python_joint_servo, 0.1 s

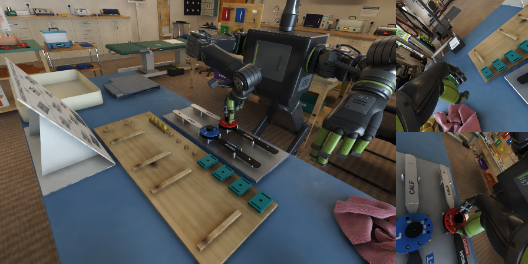R joints 95 -5 -99 80 -62 112 36, 348 28 65, -1 1 -100, -63 -77 0, 32, tips 15 23 124, 24 70 125, 6 71 125, -10 41 65, -21 40 59. L joints 86 78 -66 107 76 -77 29, 481 393 181, 0 1 -100, -100 0 0, 25, tips 15 -27 124, 24 -67 125, 6 -67 125, -10 -40 66, -21 -39 60. Torso joints 323. Base. Camera 906 457 440, -57 -62 -55, -76 65 4
right.servo_j([1.653, -0.086, -1.733, 1.393, -1.084, 1.950, 0.621])
right.gripper.move(0.032)
right.move_thumb(0.015, 0.023, 0.124)
right.move_index(0.024, 0.070, 0.125)
right.move_middle(0.006, 0.071, 0.125)
right.move_ring(-0.010, 0.041, 0.065)
right.move_little(-0.021, 0.040, 0.059)
left.servo_j([1.493, 1.356, -1.154, 1.874, 1.334, -1.340, 0.510])
left.gripper.move(0.025)
left.move_thumb(0.015, -0.027, 0.124)
left.move_index(0.024, -0.067, 0.125)
left.move_middle(0.006, -0.067, 0.125)
left.move_ring(-0.010, -0.040, 0.066)
left.move_little(-0.021, -0.039, 0.060)
torso.move(0.323)
base.move(0.000, 0.000, 0.000)

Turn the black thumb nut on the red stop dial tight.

right.servo_j([1.687, -0.128, -1.752, 1.517, -1.267, 2.006, 0.280])
right.move_ring(-0.010, 0.040, 0.066)
right.move_little(-0.021, 0.039, 0.060)
left.servo_j([1.493, 1.354, -1.154, 1.873, 1.334, -1.340, 0.511])
left.move_little(-0.021, -0.039, 0.059)
